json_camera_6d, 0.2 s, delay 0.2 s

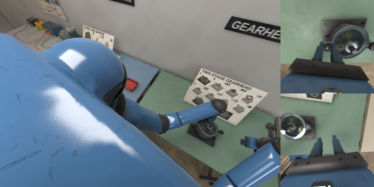R 571 265 589, 28 33 90, 92 16 -35, 34. L 404 187 762, 0 55 84, 73 57 -38, 27. Base. Head 52 57. Camera 852, 0 -55 -84
{"right": {"position": [0.571, 0.265, 0.589], "rotation": [0.261, -0.931, 0.256, 0.923, 0.163, -0.349], "gripper": 0.034}, "left": {"position": [0.404, 0.187, 0.762], "rotation": [0.687, -0.609, 0.397, 0.727, 0.574, -0.377], "gripper": 0.027}, "base": [0.000, 0.000, 0.000], "head": [0.910, 0.991]}

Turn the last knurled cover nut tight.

{"right": {"position": [0.571, 0.265, 0.589], "rotation": [0.259, -0.932, 0.255, 0.923, 0.162, -0.349], "gripper": 0.034}, "left": {"position": [0.403, 0.188, 0.762], "rotation": [0.875, -0.405, 0.264, 0.484, 0.732, -0.480], "gripper": 0.042}, "base": [0.000, 0.000, 0.000], "head": [0.909, 0.991]}
